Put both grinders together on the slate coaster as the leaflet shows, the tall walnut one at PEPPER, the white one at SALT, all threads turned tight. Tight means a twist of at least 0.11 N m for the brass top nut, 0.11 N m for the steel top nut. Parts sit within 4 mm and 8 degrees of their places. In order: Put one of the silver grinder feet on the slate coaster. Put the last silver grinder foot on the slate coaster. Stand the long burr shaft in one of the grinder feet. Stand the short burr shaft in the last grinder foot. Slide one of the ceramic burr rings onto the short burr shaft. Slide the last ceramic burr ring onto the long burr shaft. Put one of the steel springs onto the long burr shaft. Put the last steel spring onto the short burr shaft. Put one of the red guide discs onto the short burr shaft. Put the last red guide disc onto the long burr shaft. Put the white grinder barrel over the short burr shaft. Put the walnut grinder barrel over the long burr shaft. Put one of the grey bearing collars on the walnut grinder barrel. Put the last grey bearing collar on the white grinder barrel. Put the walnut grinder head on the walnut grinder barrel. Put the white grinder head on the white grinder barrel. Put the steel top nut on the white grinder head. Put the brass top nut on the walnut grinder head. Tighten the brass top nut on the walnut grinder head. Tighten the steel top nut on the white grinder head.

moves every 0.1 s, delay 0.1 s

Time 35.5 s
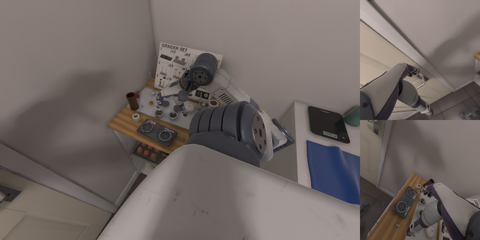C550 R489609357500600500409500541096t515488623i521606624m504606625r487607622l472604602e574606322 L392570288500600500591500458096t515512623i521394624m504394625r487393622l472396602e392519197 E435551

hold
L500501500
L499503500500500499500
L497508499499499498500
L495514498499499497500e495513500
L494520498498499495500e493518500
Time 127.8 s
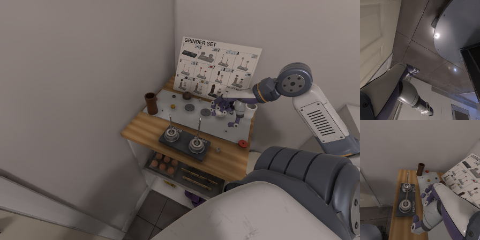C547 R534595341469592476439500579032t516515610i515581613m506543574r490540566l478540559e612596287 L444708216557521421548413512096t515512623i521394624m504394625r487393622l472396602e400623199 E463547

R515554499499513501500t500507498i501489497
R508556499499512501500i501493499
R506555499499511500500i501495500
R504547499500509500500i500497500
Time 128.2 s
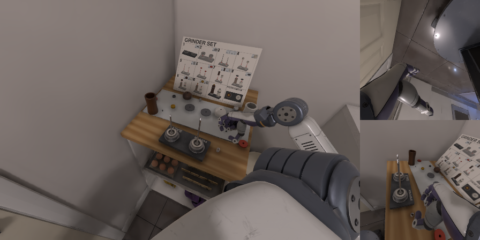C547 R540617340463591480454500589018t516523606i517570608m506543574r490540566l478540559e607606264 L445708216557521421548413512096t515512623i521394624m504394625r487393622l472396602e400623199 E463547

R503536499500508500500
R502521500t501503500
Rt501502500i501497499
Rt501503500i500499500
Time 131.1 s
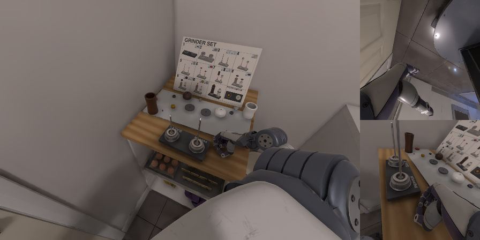C547 R537639338461591484462500592002t517533606i518558608m506543574r490540565l479540559e597613250 L445708216557521421548413512096t515512623i521394624m504394625r487393622l472396602e401623199 E463547

Rm500500497r500500497l500500497
Rt500502499m500500497r500500497
Rm500500497l500500498
Rr500501498
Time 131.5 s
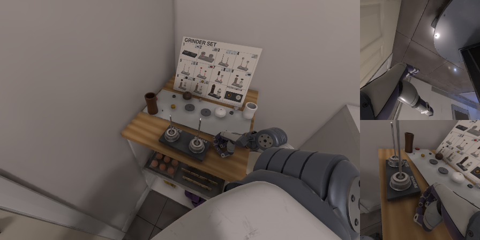C547 R537639338461591484462500592001t518534606i519557608m506543569r490540562l479540556e597613250 L445708216557521421548413512096t515512623i521394624m504394625r487393622l472396602e401623199 E463547

R500498500
R500485500
R500470500500498500500
R498456501500495500500
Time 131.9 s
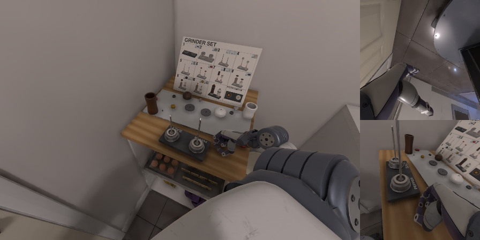C547 R537635338461591484461500592001t518534606i519557608m506543568r491541560l479540555e597612251 L445708216557521421548413512096t515512623i521394624m504394625r487393622l472396602e401623199 E463547

R497449501500491500500
R495446502500489500500
R494445502500488500500
R491446502499487501500
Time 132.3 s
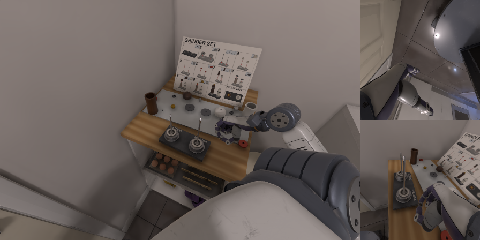C547 R536615339464591479450500587001t518534606i519557608m506543568r491541560l479540555e605607263 L445708216557521421548413512096t515512623i521394624m504394625r487393622l472396602e400623199 E463547

R487448501499485501500
R480453502500483500500
R474458503500482500500
R466464503499482500500
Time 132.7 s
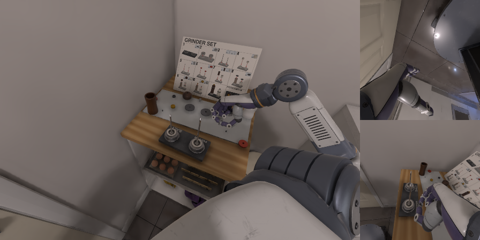C547 R530594339469591472433500574001t518534606i519557608m506543568r491541560l479540555e611599285 L444708216557521421548413512096t515512623i521394624m504394625r487393622l472396602e400623199 E463547

R461472503499484501500
R466489502500491501500
R475504501500497501500
R488508500
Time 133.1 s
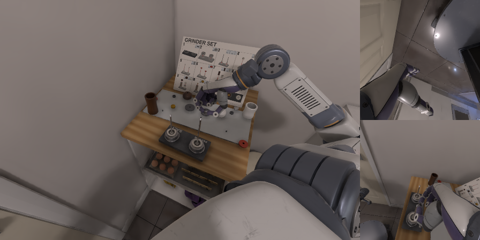C547 R516586339475591466421501561001t518534606i519557608m506543568r491541560l479540555e612584307 L445708216557521420548413512096t515512623i521394624m504394625r487393622l472396602e401623199 E463547

R496504500
hold
R500501500
hold
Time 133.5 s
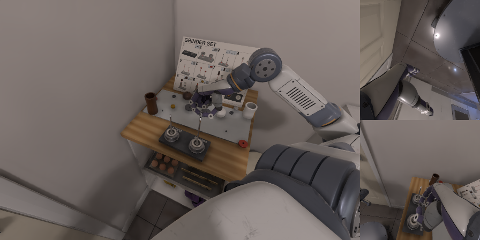C547 R514587340474591466421500561001t518534606i519557608m506543568r491541560l479540555e611583309 L445708216557521421548413512096t515512623i521394624m504394625r487393622l472396602e400623199 E463547

hold
hold
R500501500
R500503500
R500505500
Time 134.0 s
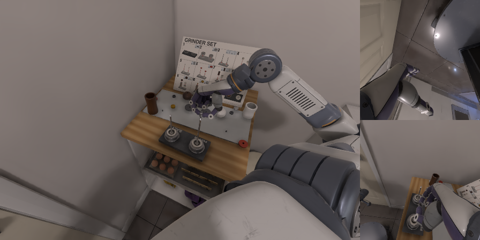C547 R514588340474591466421500561001t518534606i519557608m506543568r491541560l479540555e611583308 L445708216557521421548413512096t515512623i521394624m504394625r487393622l472396602e401623199 E463547

R500505500
R500504500
R500504500
R500504500
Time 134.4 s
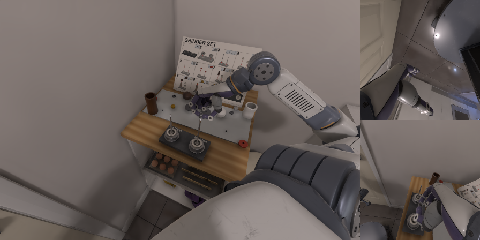C547 R514589340474591466421500561001t518534606i519557608m506543568r491541560l479540555e611584308 L445708216557521421548413512096t515512623i521394624m504394625r487393622l472396602e401623199 E463547

R500504500
R500503500
R500502500
hold
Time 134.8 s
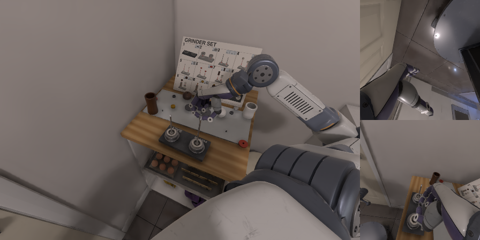C547 R514591340474591466421500561001t518534606i519557608m506543568r491541560l479540555e611585307 L445708216557521421548413512096t515512623i521394624m504394625r487393622l472396602e401623199 E463547

hold
R500514500
R500529500e502506487
R500540500
R501542500
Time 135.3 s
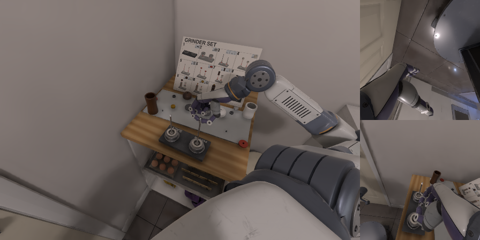C547 R514597340474591466421500561001t518534606i519557608m506543568r491541560l479540555e612586304 L445708216557521421548413512096t515512623i521394624m504394625r487393622l472396602e401623199 E463547

R500543500
R500543500
R500541500
R500536500e501505490
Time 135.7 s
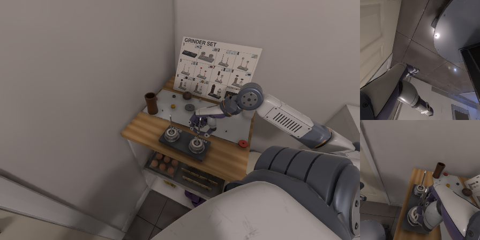C547 R514614340474590466421500561001t518534606i519557608m506543568r491541560l479540555e612591297 L445708216557521421548413512096t515512623i521394624m504394625r487393622l472396602e401623199 E463547

R500526499
R500517499
R500508500
hold
